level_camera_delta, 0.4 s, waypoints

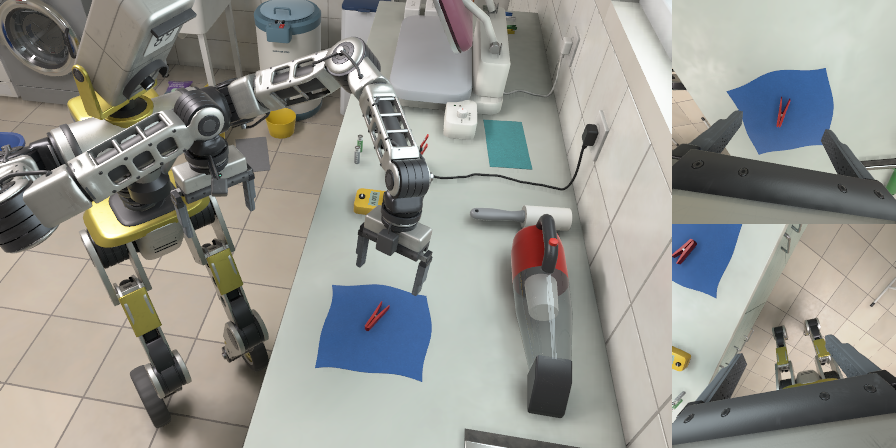R -203 663 699, 0 100 0, -82 0 -57, 110. L 102 774 661, -9 99 -14, 82 -1 -57, 110. Camera 877, 0 70 72, 100 -1 0

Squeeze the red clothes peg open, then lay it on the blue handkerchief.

R500500500 L500488500500500500500
